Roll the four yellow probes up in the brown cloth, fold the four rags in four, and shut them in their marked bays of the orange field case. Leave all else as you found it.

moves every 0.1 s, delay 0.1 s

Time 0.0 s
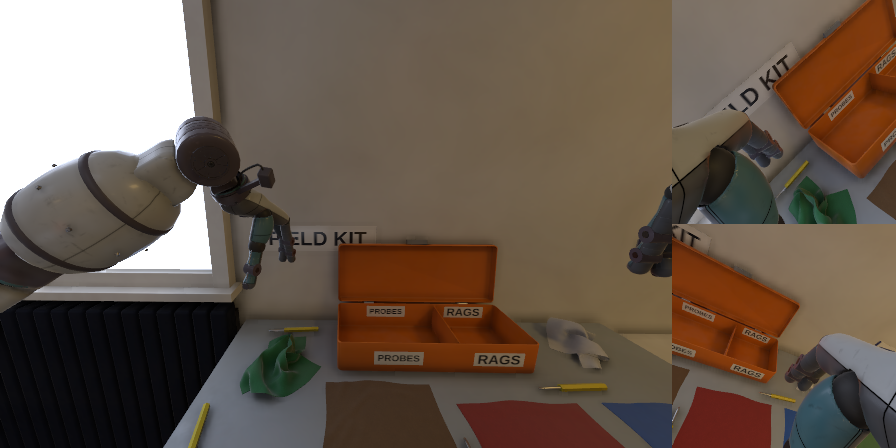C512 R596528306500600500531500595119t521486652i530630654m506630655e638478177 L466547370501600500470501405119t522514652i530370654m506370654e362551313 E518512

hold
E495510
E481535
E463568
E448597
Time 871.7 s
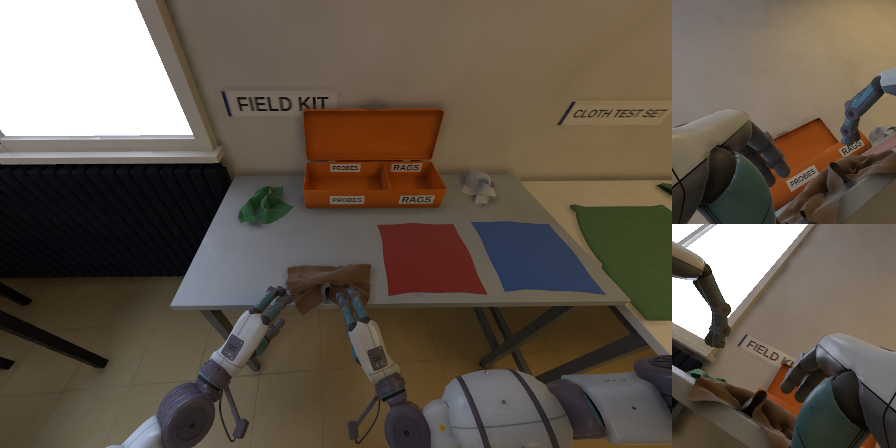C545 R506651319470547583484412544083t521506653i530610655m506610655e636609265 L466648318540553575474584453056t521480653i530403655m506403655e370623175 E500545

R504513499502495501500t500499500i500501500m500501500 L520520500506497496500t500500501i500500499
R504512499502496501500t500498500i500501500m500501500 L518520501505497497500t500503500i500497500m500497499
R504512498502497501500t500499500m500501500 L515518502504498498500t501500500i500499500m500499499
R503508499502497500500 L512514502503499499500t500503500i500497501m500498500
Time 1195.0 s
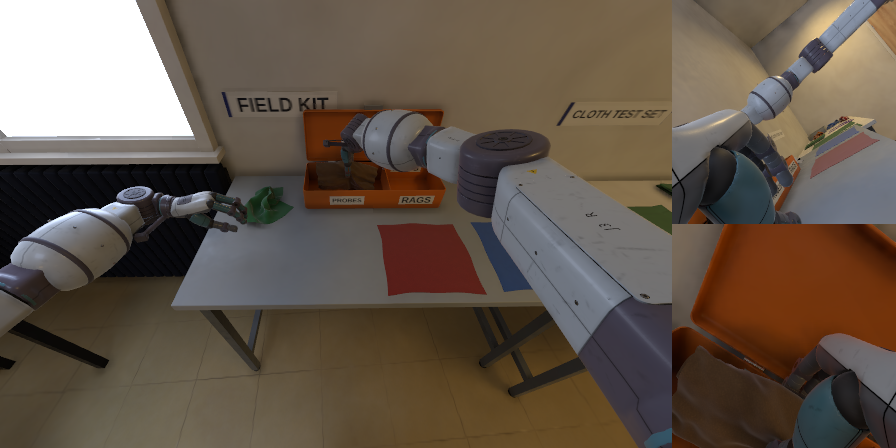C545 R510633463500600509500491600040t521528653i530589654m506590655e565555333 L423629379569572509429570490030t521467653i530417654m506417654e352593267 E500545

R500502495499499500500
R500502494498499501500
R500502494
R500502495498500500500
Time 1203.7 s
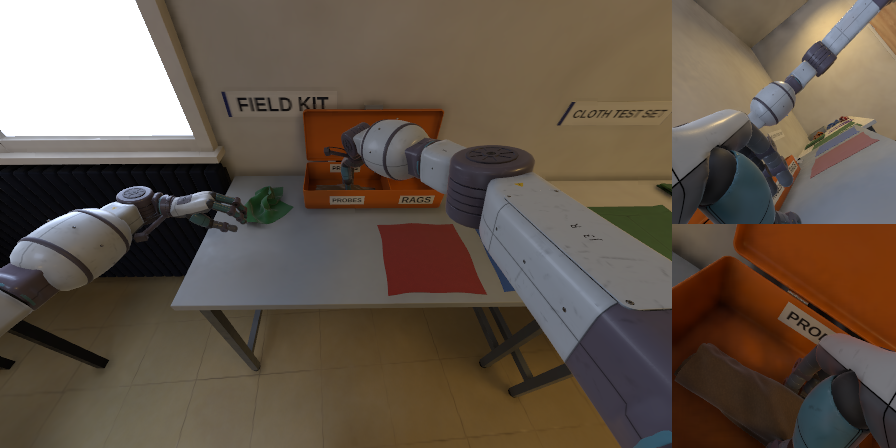C545 R510647444500597475500525597040t521528653i530589654m506590655e562561333 L423628379569572509429570490030t521467653i530417654m506417654e351593267 E500545

R500503499
R501503499
R500503499
R500500500
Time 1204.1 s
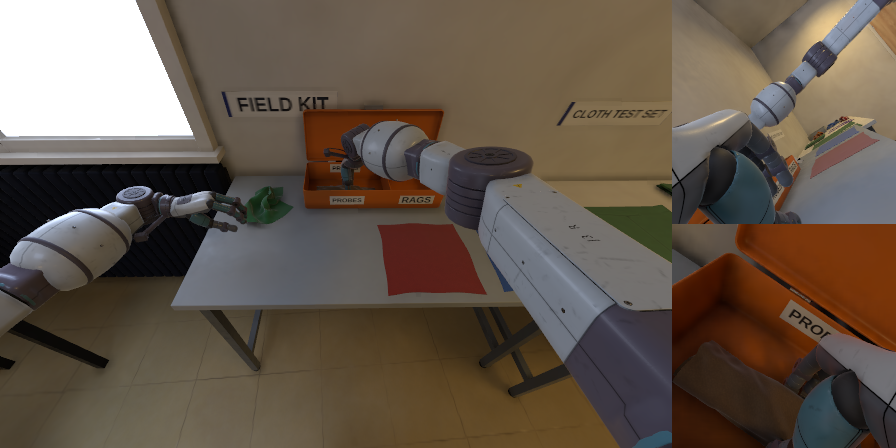C545 R510648444500597475500525597040t521528653i530589654m506590655e562562333 L423628379569572509429570490030t521467653i530417654m506417654e351593267 E500545

hold
hold
hold
hold
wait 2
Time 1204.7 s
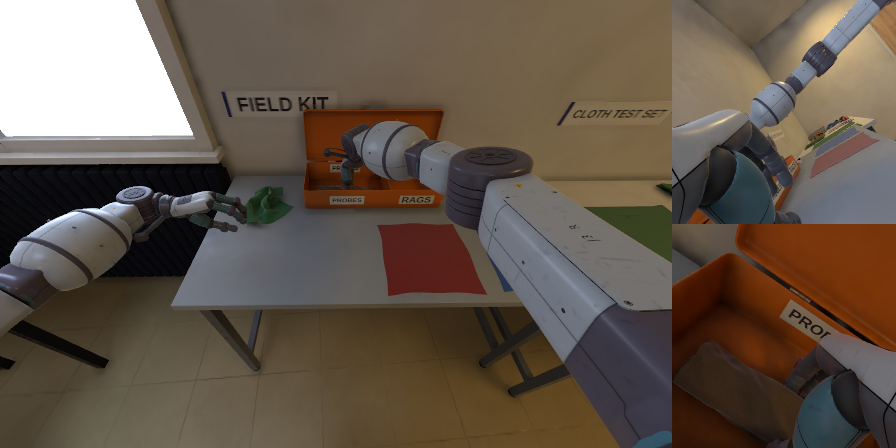C545 R510648444500597475500525597040t521528653i530589654m506590655e562562333 L423628379569572509429570490030t521467653i530417654m506417654e351593267 E500545

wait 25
R500500499502500500500
R500500499504500500500
R501501498505500500500
R501501498505500500500
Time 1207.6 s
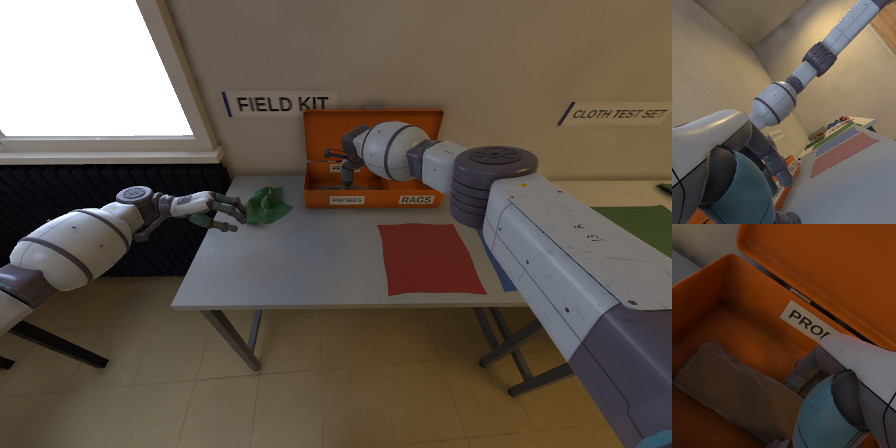C545 R510648444500597477500523597040t521528653i530589654m506590655e564561332 L423628379569572509429570490030t521467653i530417654m506417654e352593267 E500545

R500501499506500500500
R500501499505500501500
R500501499505500501500
R500501499504500500500
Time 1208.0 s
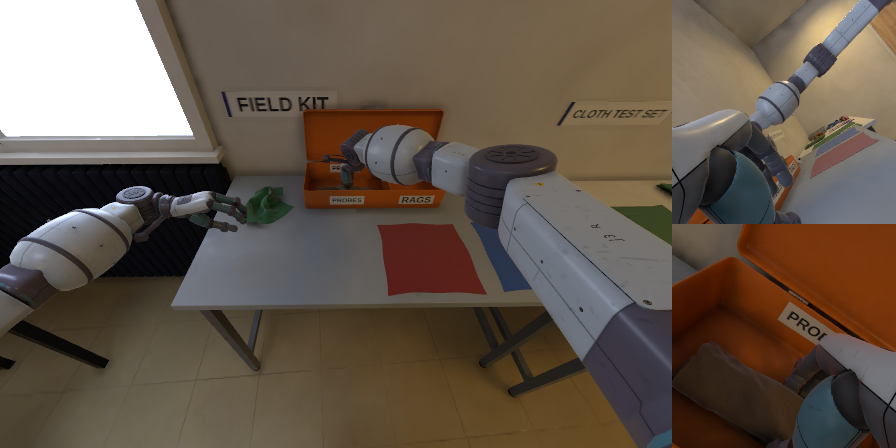C545 R510649444500599485500515599040t521528653i530589654m506590655e570560332 L423628379569572509429570490030t521467653i530417654m506417654e352593267 E500545

R500500499503500500500
hold
hold
hold
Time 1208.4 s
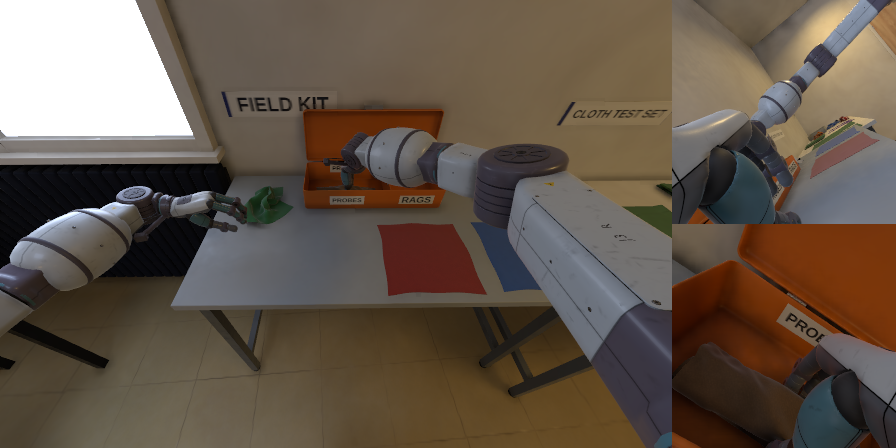C545 R510649444500599490500510599040t521528653i530589654m506590655e573560331 L423628379569572509429570490030t521467653i530417654m506417654e351593267 E500545

R500501500
Rt502519496i500489498m500493498
Rt501506499i500496500m500498499
R499500501t500497500i500502500m500502500
Rt500498500i500501500m500501500
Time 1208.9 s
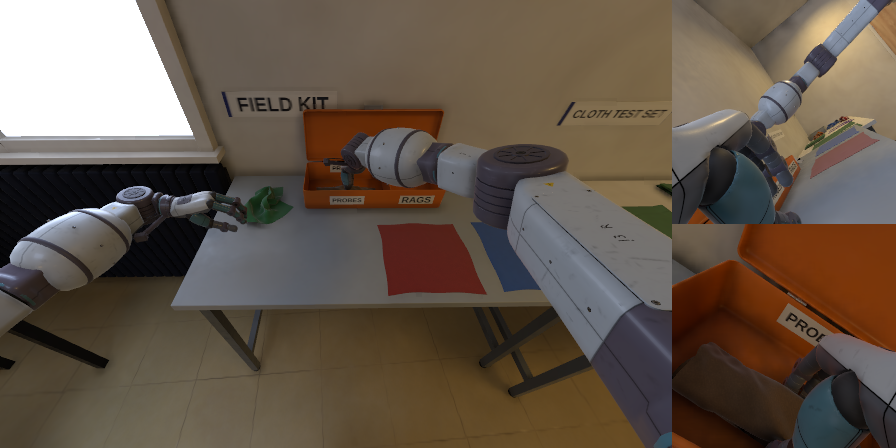C545 R510649444500599489500511599041t521528653i530589655m506590655e573560331 L423628379569572509429570490030t521467653i530417654m506417654e351593267 E500545

R500500501t500495500i500504500m500503500
hold
Rt500498500i499504500
R500500500
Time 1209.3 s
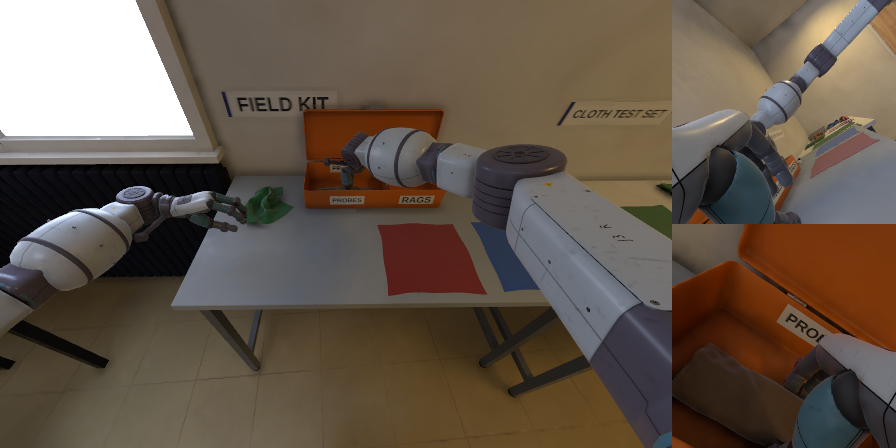C545 R510649444500599489500511599048t521523653i530592655m506592655e573560331 L423628379569572509429570490030t521467653i530417654m506417654e352593267 E500545

Rt500499500i500503500m500502500
R500500501i500503500
R500499501t500497500i500504500m500502500
Rt500498500
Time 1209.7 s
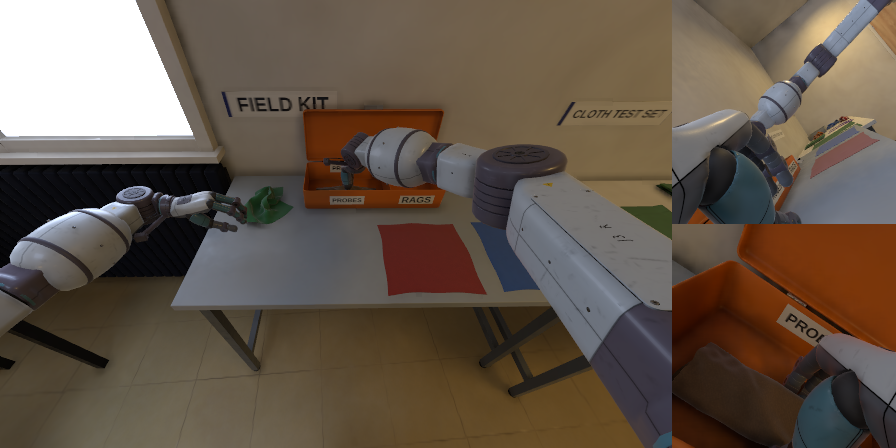C545 R510649444500599489500511599051t521522653i530595655m505594655e573560331 L423628379569572509429570490030t521467653i530417654m506417654e351593267 E500545

hold
Rt500498500m500502500
R500500501
Rm500502500
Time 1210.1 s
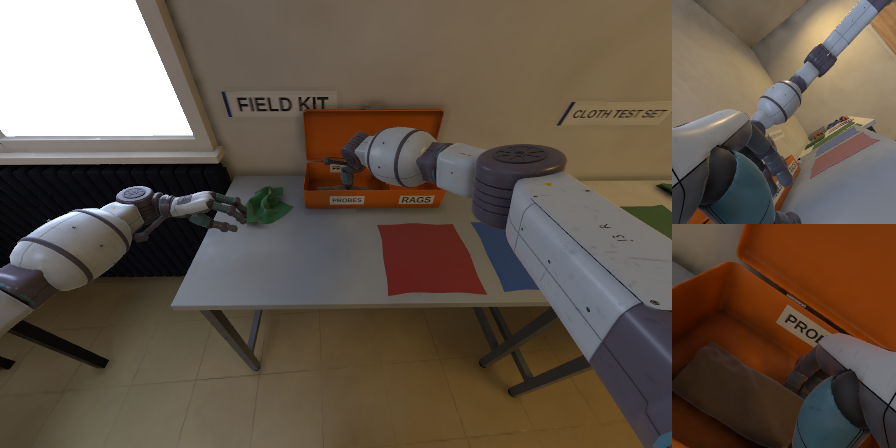C545 R510649444500599489500511599057t521520653i529597655m505596655e573560331 L423628379569572509429570490030t521467653i530417654m506417654e351593267 E500545

Rt500498500i500501500m500502500
hold
R500500501t500497500i500502500m500502500
hold
hold
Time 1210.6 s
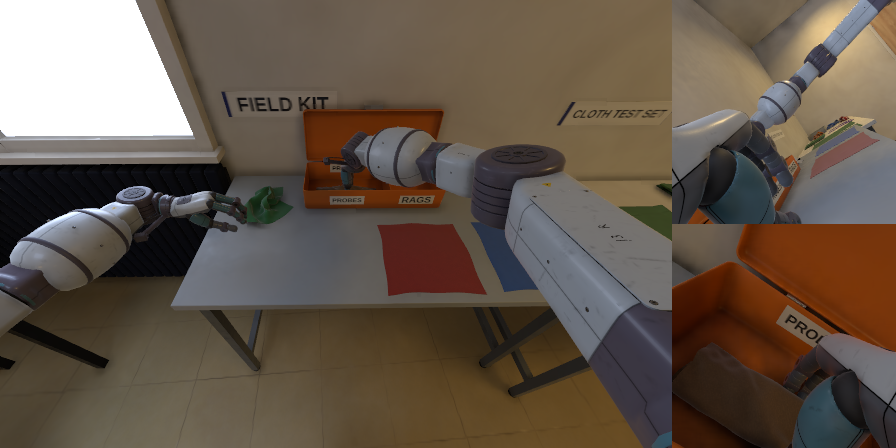C545 R510649445500599489500511599061t521517653i530599655m505599655e572560331 L423628379569572509429570490030t521467653i530417654m506417654e351593267 E500545

Ri500501500m500502500
Rt501499500i500502500
R501499501
hold
Rt500499500
hold
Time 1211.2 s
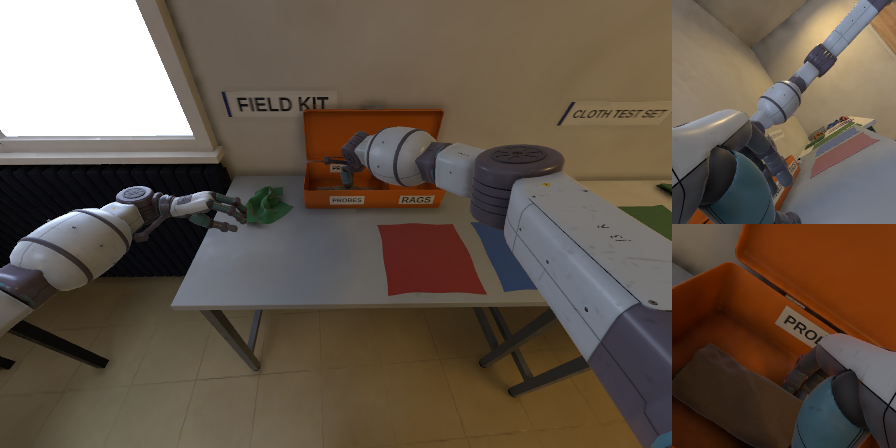C545 R510649445500599489500511599066t521515653i530601654m505601655e572560331 L423628379569572509429570490030t521467653i530417654m506417654e351593267 E500545

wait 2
R500498500
R500497500
R500495500
R500494500
R499493500
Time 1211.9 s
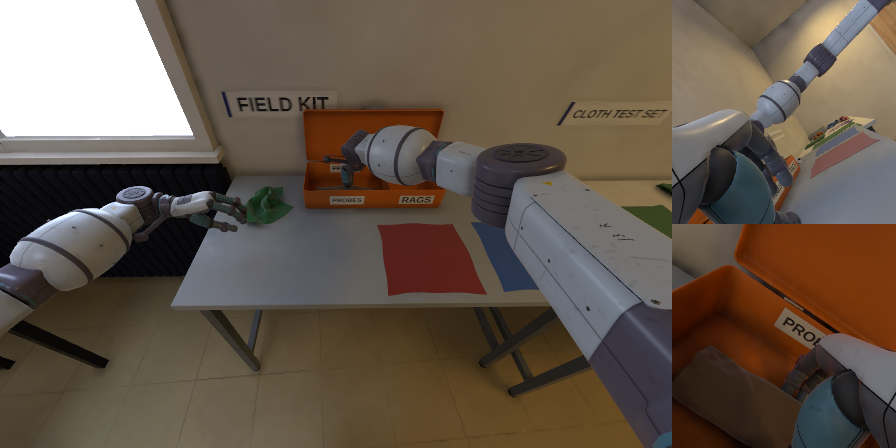C545 R510647445500599489500511599066t521515653i530601654m505601655e572560331 L423628379569572509429570490030t521467653i530417654m506417654e351593267 E500545

R499494500500499500500
R499495500
R500494500
R500494500
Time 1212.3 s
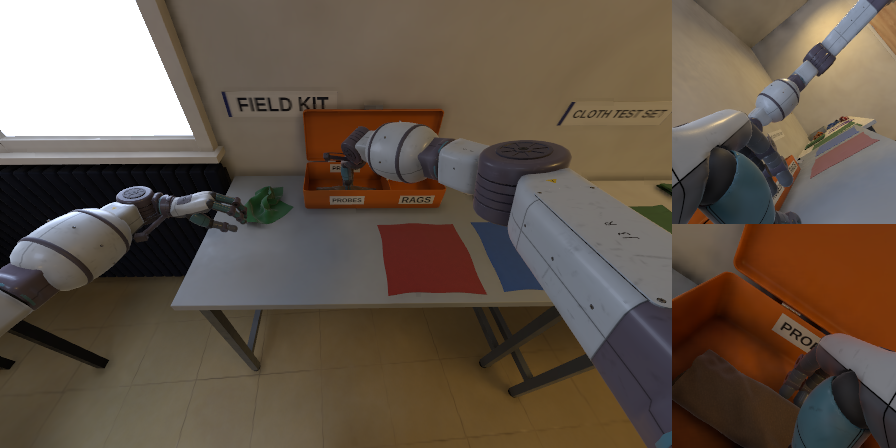C545 R510644445500599489499511599066t521515653i530601654m505601655e573558332 L423628379569572509429570490030t521467653i530417654m506417654e351593267 E500545

R500494500501500500500e503493500
R500494500
R500493500
R500494500
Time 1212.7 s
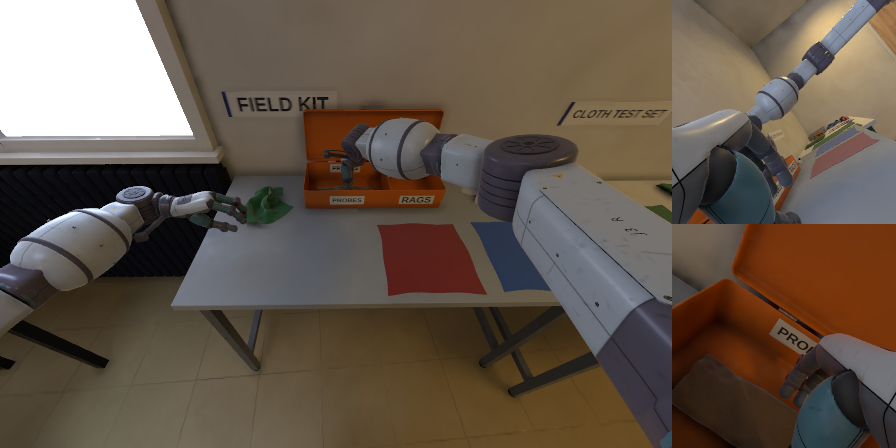C545 R510642445500600490500510600066t521515653i530601654m505601655e574556332 L423628379569572509429570490030t521467653i530417654m506417654e351593267 E500545

R500494500
R501494500
R501494500501500500500
R501494500
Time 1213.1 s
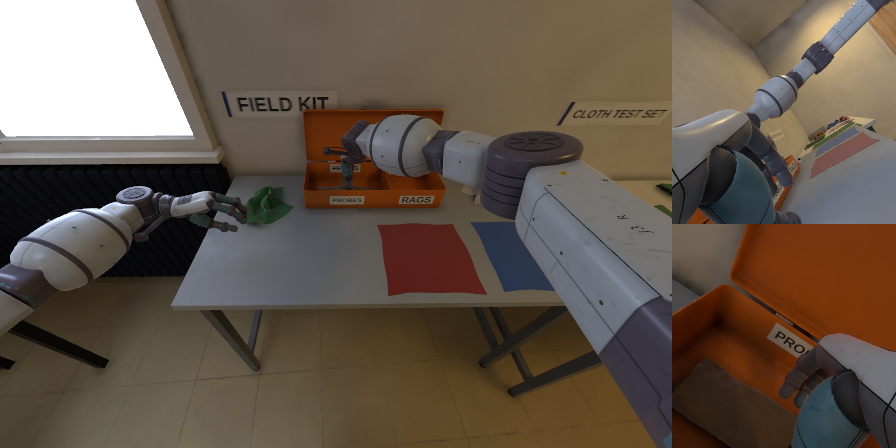C545 R510640445500600491499509600066t521515653i530601654m505601655e575555332 L423628379569572509429570490030t521467653i530417654m506417654e352593267 E500545

R501494500
R502494500
R502495500501500500500
R502494501
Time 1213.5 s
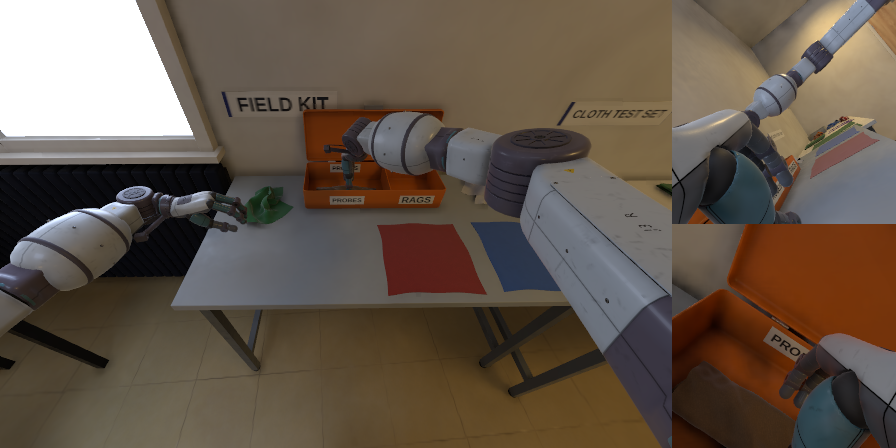C545 R511637445500600492500508600066t521515653i530601654m505601655e576554332 L423628379569572509429570490030t521467653i530417654m506417654e352593267 E500545

R502494500502500500500i500499500
R503494500
R503495500501500500500
R503495501501500500500
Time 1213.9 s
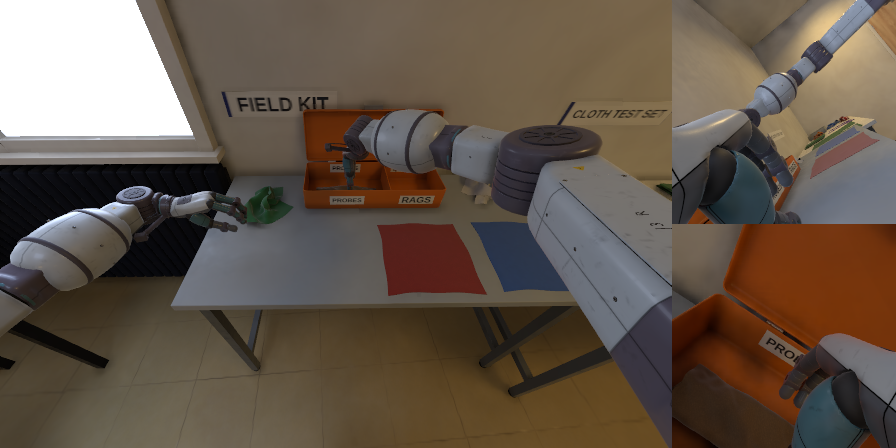C545 R512635445500600494500506600065t521515653i530600655m505601655e579552331 L423628379569572509429570490030t521467653i530417654m506417654e351593267 E500545

R503494501502500500500m500499500
R503495500t500503500i500498500
R503495500502500501500t500501500i500499500
R502495500
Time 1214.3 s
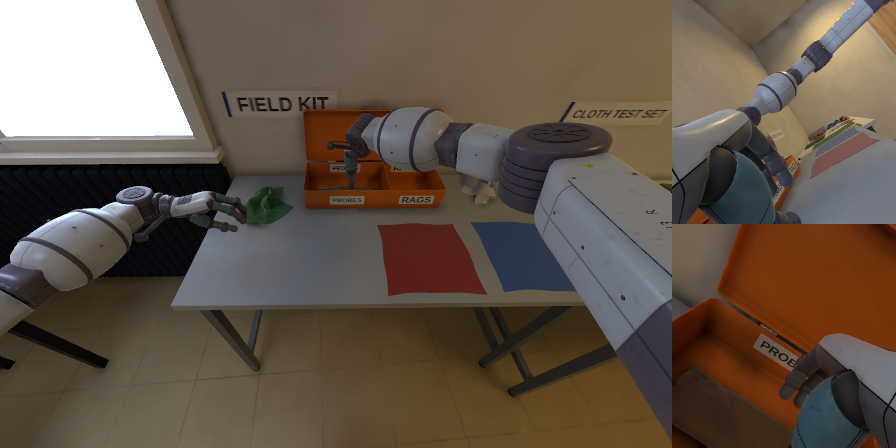C545 R513632446500600497500503600063t522516653i530599655m505600655e581551331 L423628379569572509429570490030t521467653i530417654m506417654e352593267 E500545

R503495500501500500500e504493499
R503495501501500500500t500501500m500499500
R503495501502500500500
R503495500502500500500
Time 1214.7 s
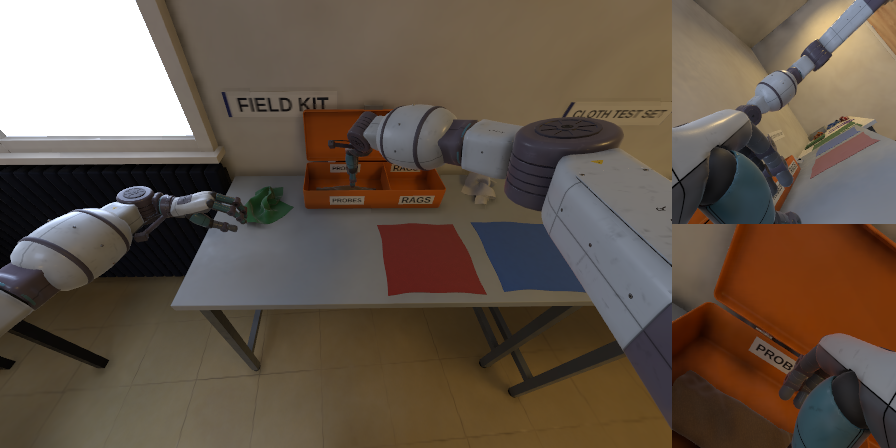C545 R514631446500600498499502600063t522516653i530599655m505600655e583549331 L423629379569572510429570490030t521467653i530417654m506417654e352593267 E500545

R503494500
R503494500501500500500
R503495500502500500500i500499500m500499500
R503495501
